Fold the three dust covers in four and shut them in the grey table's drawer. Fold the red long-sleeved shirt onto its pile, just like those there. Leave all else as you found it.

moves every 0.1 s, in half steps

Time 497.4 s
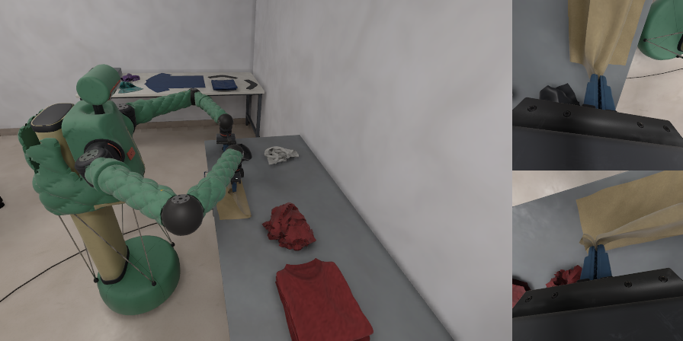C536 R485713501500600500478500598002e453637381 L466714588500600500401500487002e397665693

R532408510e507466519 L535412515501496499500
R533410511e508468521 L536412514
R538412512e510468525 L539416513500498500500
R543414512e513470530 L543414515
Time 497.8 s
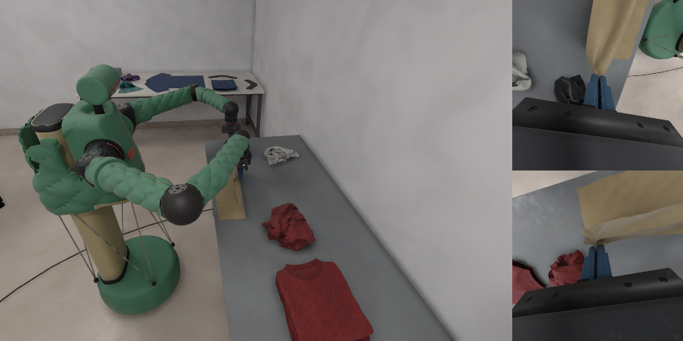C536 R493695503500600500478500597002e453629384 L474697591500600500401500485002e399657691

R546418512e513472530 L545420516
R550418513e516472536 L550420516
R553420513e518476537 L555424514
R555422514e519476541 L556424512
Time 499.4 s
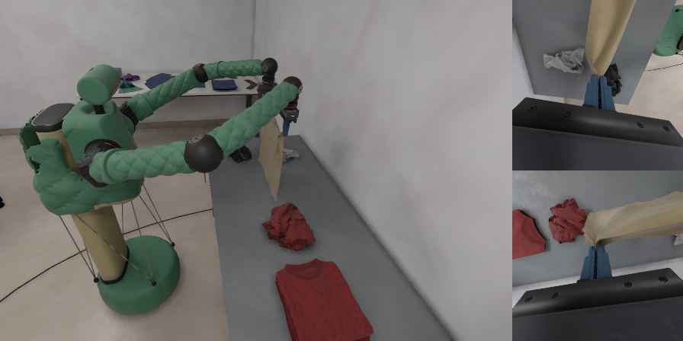C536 R543639515499600500478500598002e464607419 L524642603500600500401500485002e418617665

R586496521e535516593 L586496521
R586502521e535518599 L585500519
R572504519 L572502516
R550502513 L549502511
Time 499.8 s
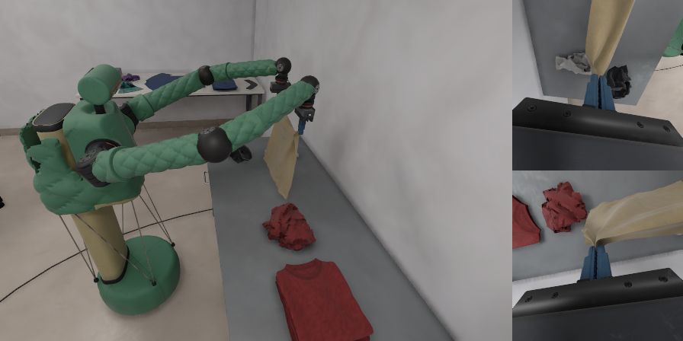C536 R561639519499600500478500598002e469609434 L542642607500600500401499485002e426617654

R523500504 L522500506
hold
R496494499
hold
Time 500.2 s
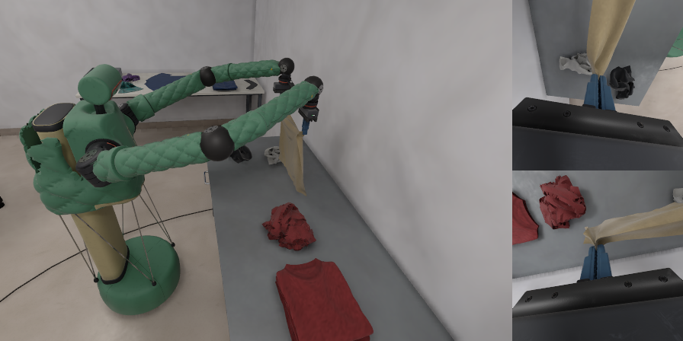C536 R564639520500600499478501598002e470609437 L545642608500600500401500485002e428617652

hold
R497512500 L499514499
R490528499 L494530497
R483550495 L489552498
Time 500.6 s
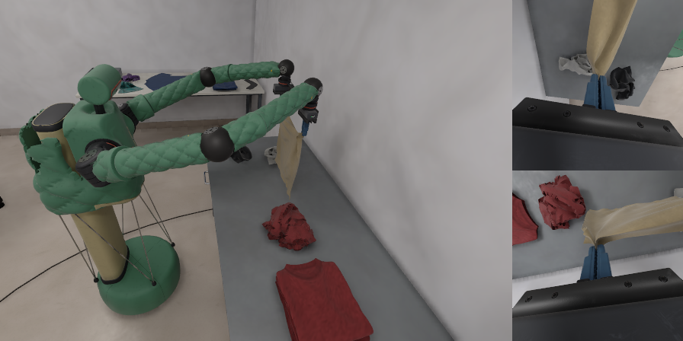C536 R564643520500600499478501598002e470611436 L545646607500600500401500485002e428619652

R476566494e509534487 L483568498
R471576493 L476576497
R467576495 L473576494
R461572492 L466570493
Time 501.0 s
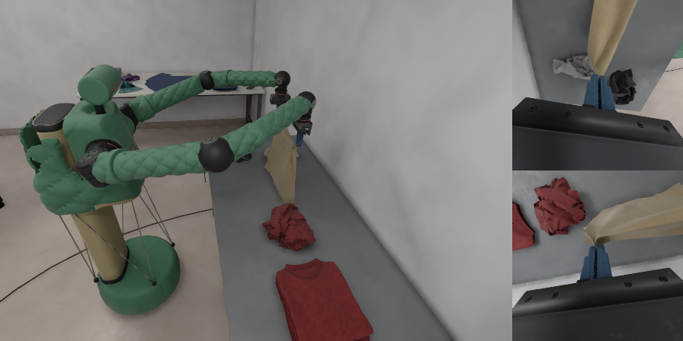C536 R559658519500600499478501598002e470616428 L541660607501600501401501485002e426626659

R456566490e504536474 L460570491
R450562487e501532472 L450562490
R443560489e500532470 L443560486
R440558486e498536466 L438558488
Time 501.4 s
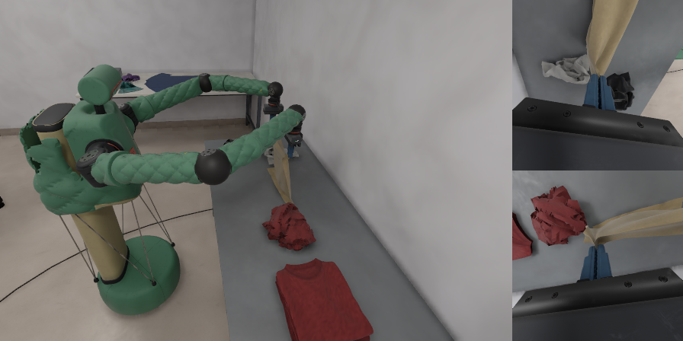C536 R549672516501600499478501598002e468621417 L532675605501600501401501485002e421632668

R437556487e498534469 L440558486
R440556486e497530470 L440558486
R438560485e497530473 L437560487
R437558487e496530472 L437558487
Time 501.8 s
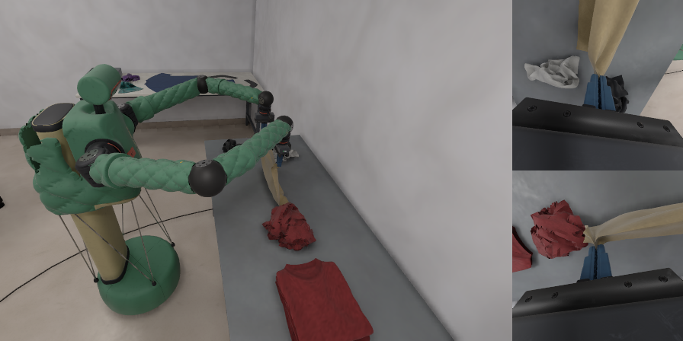C536 R537684513501600499478501598002e466626408 L519687602501600500401501485002e415638675

R437556487e497532476 L438556488
R437556487e496530475 L438556485
R438558485e496530478 L440558486
R440556486e497530479 L440556486e487526515
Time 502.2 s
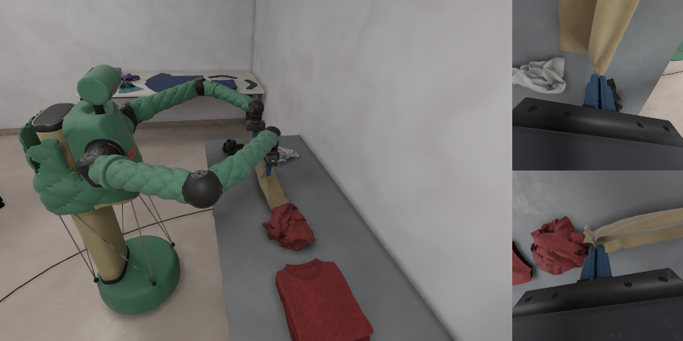C536 R525697511501600499478501598002e463630400 L507699599501600500401501485002e410643681

R440558486e498530482 L438558488
R437558487 L438556485
R437558487 L437558487
R437556487 L440556486
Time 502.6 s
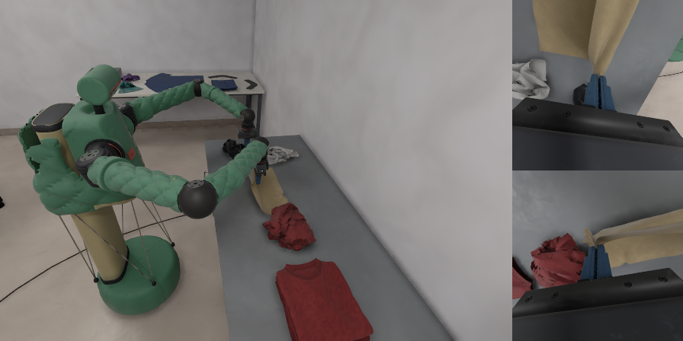C536 R512709508500600499478501598002e461635394 L495712596501600500401501485002e406648686

R438558485 L438560488
R438558485e496526486 L438558488
R440556486e496524486 L438558485
R438556488e498524490 L437556487
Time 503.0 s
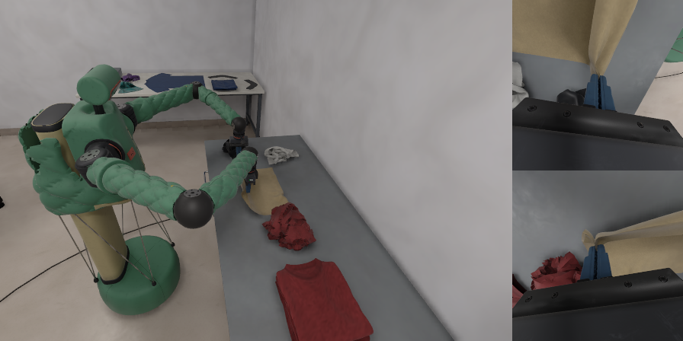C536 R500721505500600499478501598002e458640389 L483724594501600500401501485002e402654690

R438556488 L440556486
R448548489 L448548489
R460536491 L460536491
R476520494 L477520496e503512500
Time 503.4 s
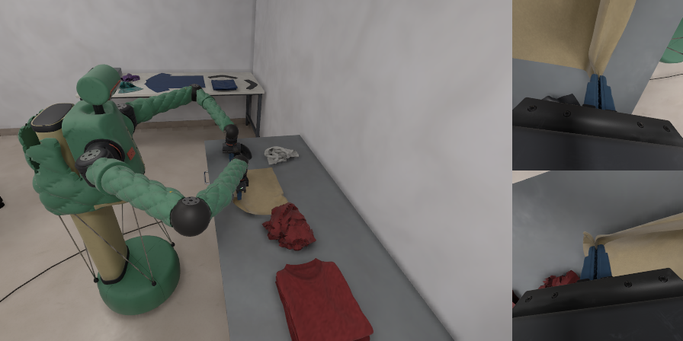C536 R490732503500600499478501598002e457644385 L473734591501600500401501485002e399659692

L490506499e504504496
L497498500e508502494
Le507506495
hold
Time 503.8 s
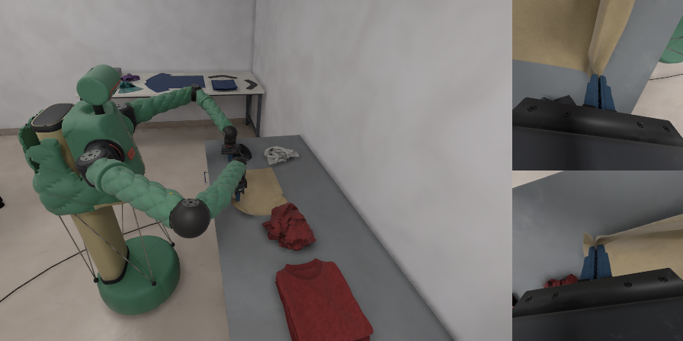C536 R489733502500600499478501598002e457645385 L472736591500600500401500485002e399659692

hold
R497498500
R501494501 L501494501
R513486504 L510486504
R526476507 L524476506
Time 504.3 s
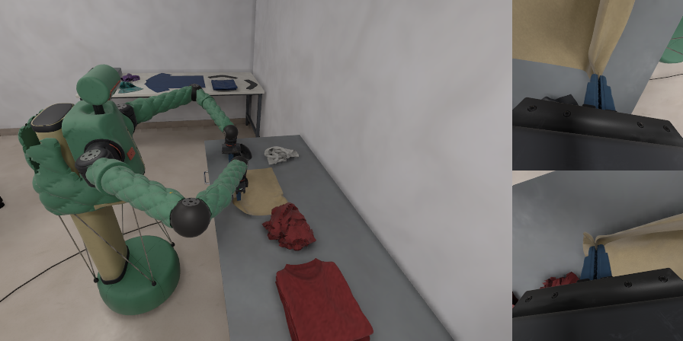C536 R491731503500600499478501598002e457645385 L473734591500600500401500485002e399658692

R540464509 L537464509
R550456513e517486529 L546456512
R557452514e519482533 L553450513
R559456512e519484533 L553454513
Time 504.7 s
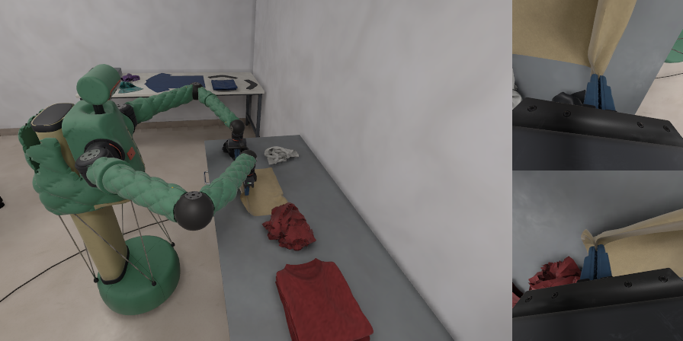C536 R502723505500600499478501598002e459641389 L483726594500600500401500485002e402655690

R559464512e520494534 L553464513
R563470516e522496536 L557470514
R565482515e525502541 L560478514
R566490516e527504545 L562488515
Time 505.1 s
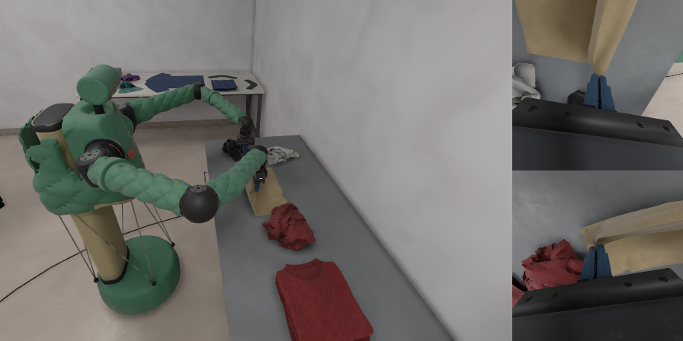C536 R515719508500600499478500598002e462639395 L495721596500600500401500485002e406652686

R567500515e528512547 L562498515
R568508517e530516551 L562508515
R568516517e531522555 L563514513
R563524516e528522552 L560522514
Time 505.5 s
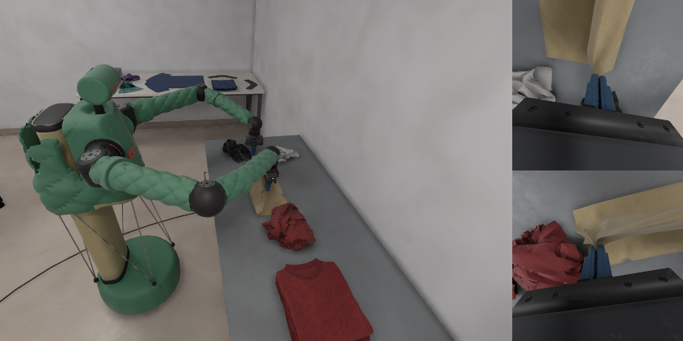C536 R529721512499600499478501598002e467641403 L509724599500600500401500485002e411653681

R560530514 L557526514
R557534514 L555532514
R554542511 L550538513
R553546513 L549544511
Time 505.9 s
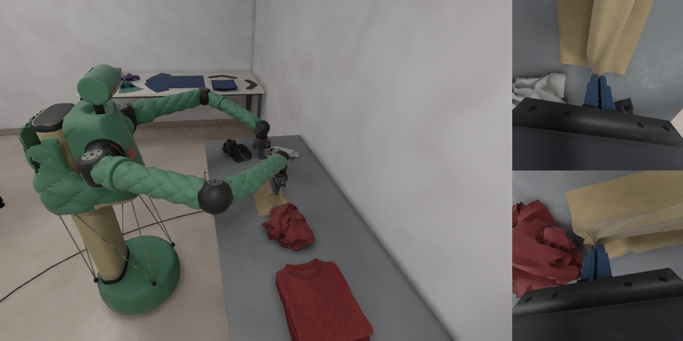C536 R542730514500600499478501598002e471645411 L520731602500600500401500485002e417657676

R549548511e524540554 L546546512
R547550513e523540555 L546546512
R549552511e525542562 L547546513
R546548512e520540558 L543546509
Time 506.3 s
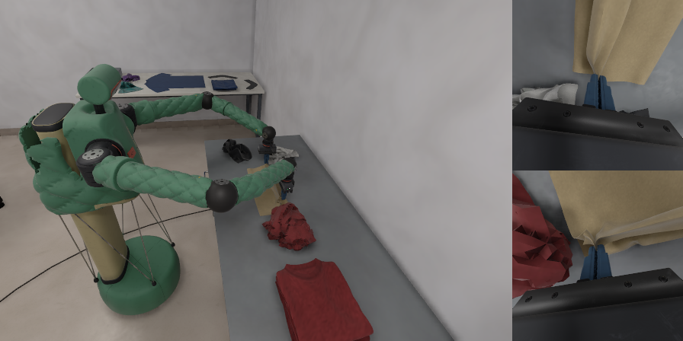C536 R552741517500600499478501598002e475651419 L531742604500600500401500485002e423663670

R536538508 L533536508
R524524506 L523522504
R511508502 L510508504
hold
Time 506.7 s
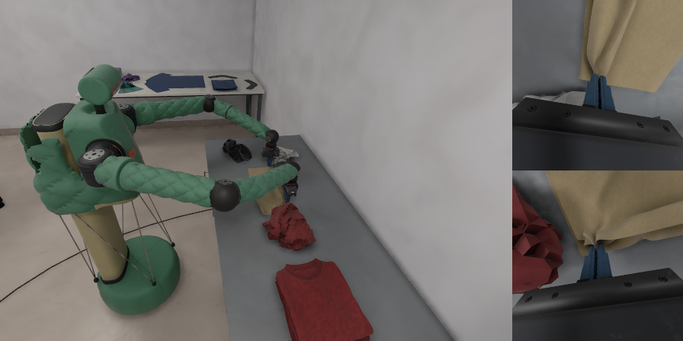C536 R557746518500600499478501598002e477655424 L535746605500600500401500485002e425666667

R497496500501500499500 L497496500
hold
hold
R489490498 L489490498
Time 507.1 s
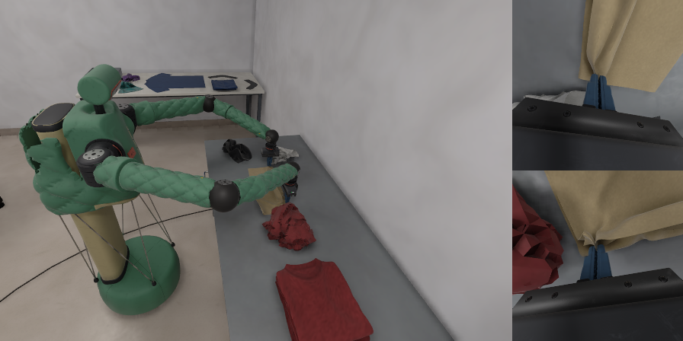C536 R557746518500600500478500598002e476656424 L535746605500600500401500485002e425666667

R474480496 L477482496
R460468491 L464470492
R450462487 L453464490
R447460487e492482479 L448462489e489486515
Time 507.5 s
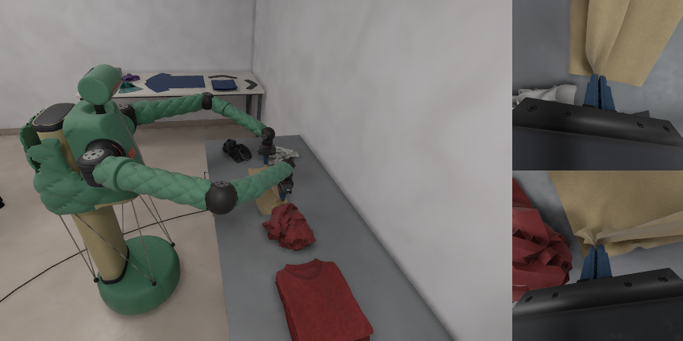C536 R549740516501600500478500598002e474653418 L527741604501600500401501485002e422663671

R447464487 L451466489
R454480491 L460480491
R464502492 L467502492
R473528494 L474526496
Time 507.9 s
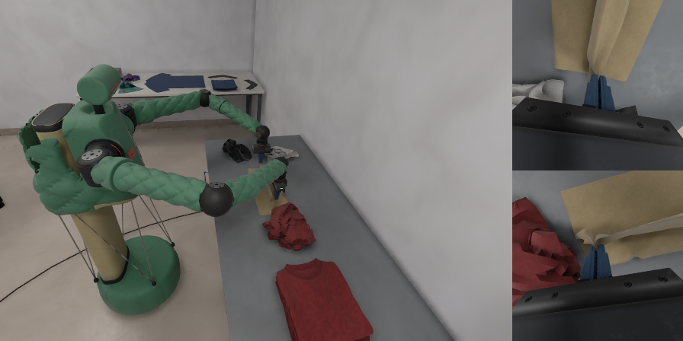C536 R540738514501600500478500598002e472649412 L520739602501600500401501485002e418661675

R479544497 L481542497
R483556495 L486552498
R484558497e508534515 L489552498
R487548496e508526518 L489542498
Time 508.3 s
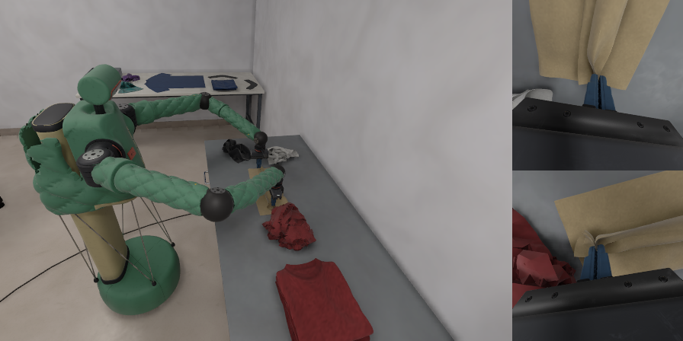C536 R537750513500600500478500598002e472654411 L517750601500600500401500485002e418666676

R490532499500500500534 L491532498500500500540
R493516499 L494516500500500500540
R497502500 L497502500500500500540
L497500500500500500535
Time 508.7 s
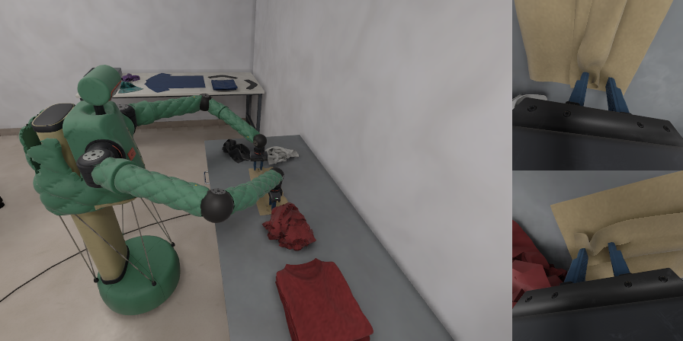C536 R537753513500600500478500598036e472656411 L517753601500600500401500485042e417668676

hold
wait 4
R503480500500496500500 L501476501500506500500
R507462501500490500500 L506454503500510500500e509484490
R513444501500484500500 L513438504e516476485
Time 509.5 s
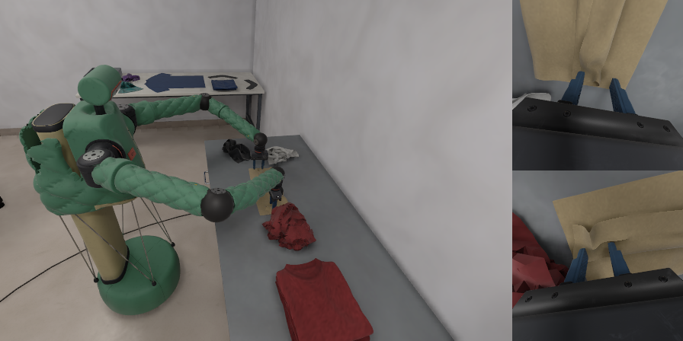C536 R538750513500600500475500597036e472654411 L517749601500600500401500488044e417666676

R516440501500478500500 L519440503500496500500
R523454499500474500500 L524456503500482500500
R530462500500472500500 L529464504500470500500
R528474501500472500500 L529478504500464500500
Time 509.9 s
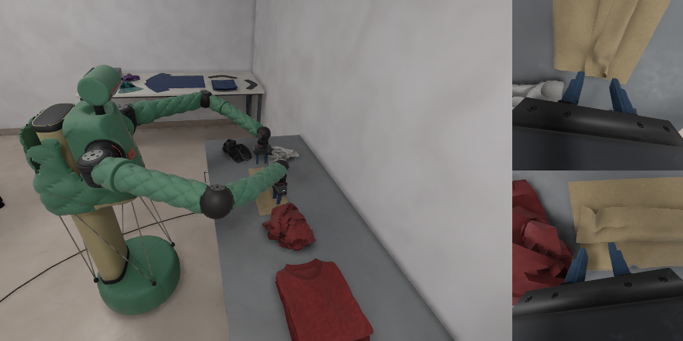C536 R542741513500600500459500591036e472652412 L522740602500600500402500478044e419662674

R527474503499470499500 L529478504500462500500
R527474500499470499500e513500533 L526476504500462500500
R527474500500470500500 L527474506501462499500
R530474500501472499500 L527476506500462497500
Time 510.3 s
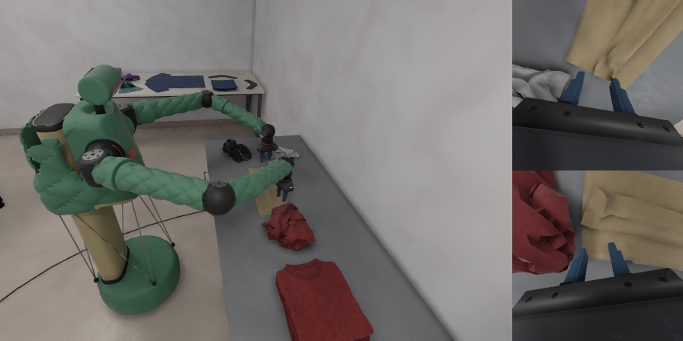C536 R548737513500600499442500582036e473650415 L528736603499600500410499456044e422660671

R528478501500472500500 L527478503499464499500
R528476501499472499500 L529476504500464500500
R526476501499472499500 L529476504500464500500
R521478500501476499500 L523480504501470499500
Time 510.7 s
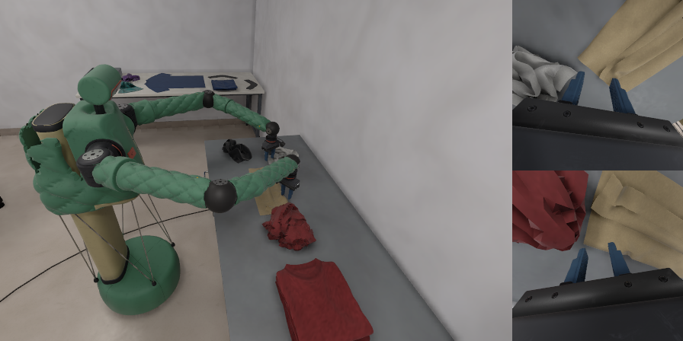C536 R555732513500600499425500567036e474650418 L535732604500600500427500432044e425659667

R514484499500484500500 L513484504501480499500
R506490500500492500500 L504490501500488500500
hold
hold
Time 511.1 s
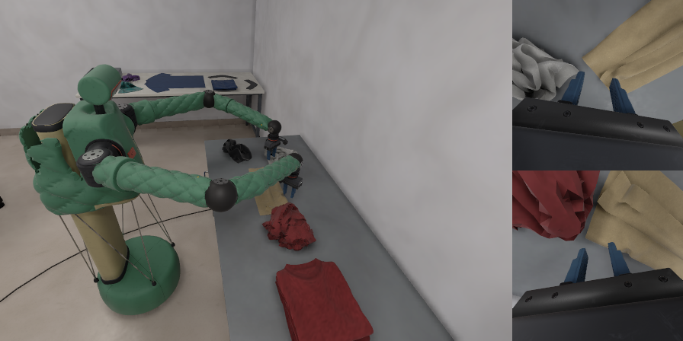C536 R557730513500600500420500561036e474650419 L537730604500600500435500424044e426658666

hold
R500502500500504500500e508510524 L500502500501494499500
R501508501500512500500e509508526 L503508500500484500500
R502516504500520500500e512516532 L503516500500474500500
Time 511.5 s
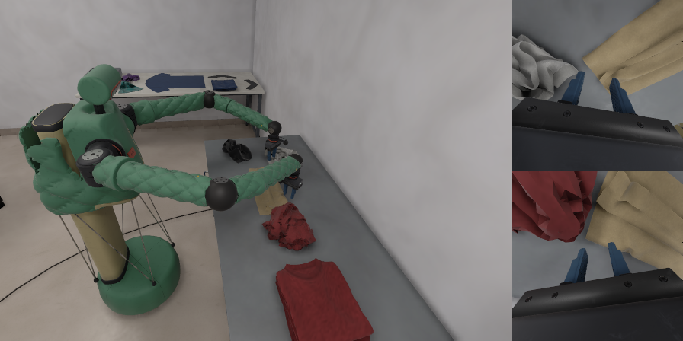C536 R557732513500600500424500565036e475649419 L538732604500600500440500420044e427658666

R503520505499524499500 L504522501500468500500
R503522505499526499500 L506524500500464500500e520518475
R503522505500528500500 L506522500499462499497
R502524504500528500500 L506522500500462497500
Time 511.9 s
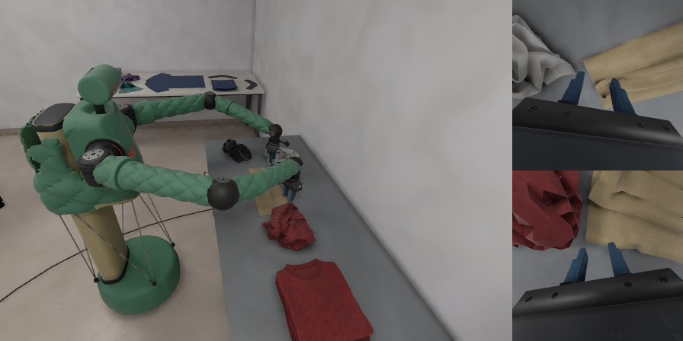C536 R559737514500600500437500578036e476651421 L539737604500600500462500407041e428660664

R502526504500528500503 L504526501501462499500
R502524504501528499500 L507524498500462500500
R503524505501528499500 L507524498500462500500
R504524504500528500500 L505524497500462500500
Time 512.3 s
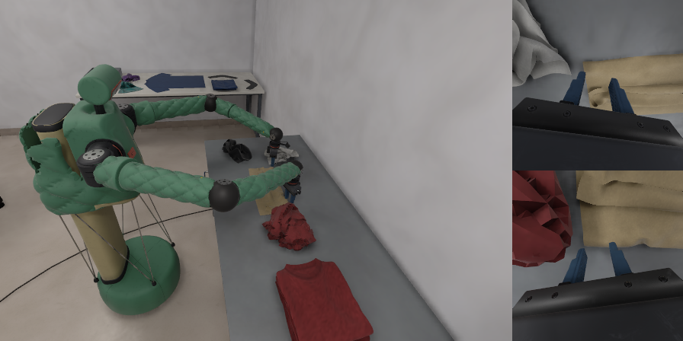C536 R560743515500600500454500589039e476654423 L541743604500600500489500401041e429663662

R503524505500528500500 L504522498500462500500
R502522504500528500500 L504522501500464500500
R502522504500528500500 L504522501500464500500
R502518504500522500500e509518535 L503520500500470500500
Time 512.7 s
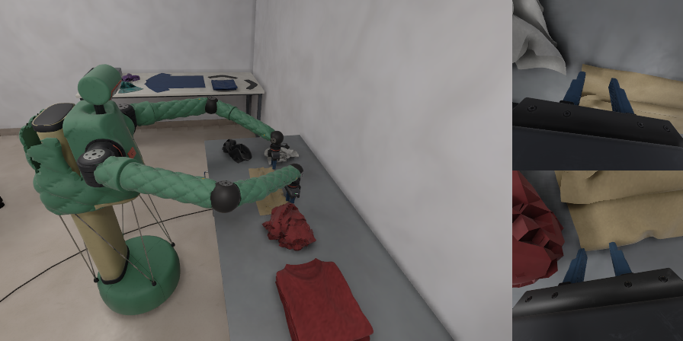C536 R561748516500600500473500596039e477658425 L542748604500600500515500401041e430666661

R500514503500516500500e510518533 L503516500501478499500
R500516503 L501518501501488499500
R499526499499504499500 L500524500
R499528499 L499528499
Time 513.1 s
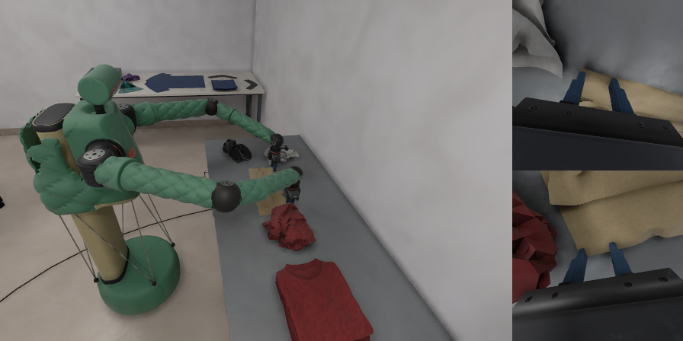C536 R561753516500600499478501598039e477659427 L543753604500600500522500403041e431668659

R497522500 L499522499
R497510500 L497510500499500499497
L496502502499500499509
hold
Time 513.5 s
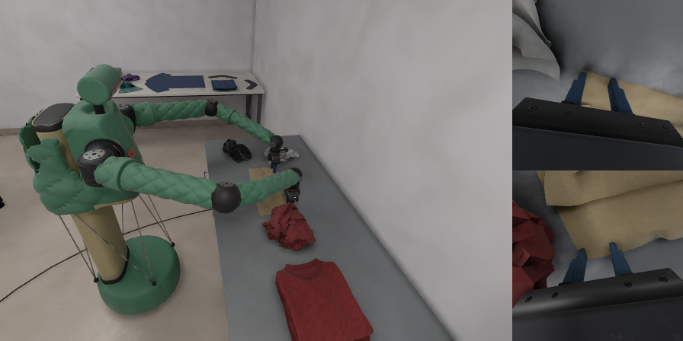C536 R561754516500600500478500598039e478661427 L543755604501600500522500403040e431670659

hold
hold
hold
R497506500500500500493 L497502500500500500492
hold
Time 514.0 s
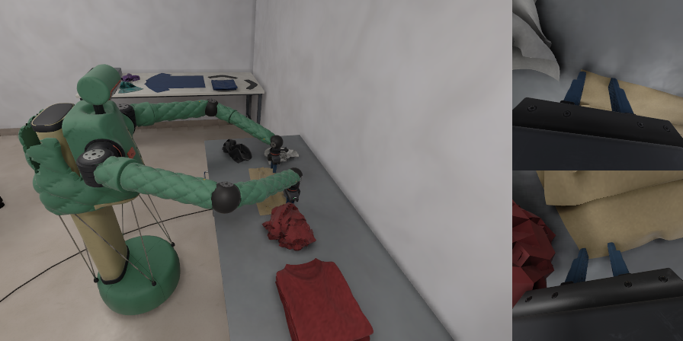C536 R561754517500600500478500598033e478661428 L543755604500600500522500403040e431670659

L499502499500500500492
hold
hold
hold
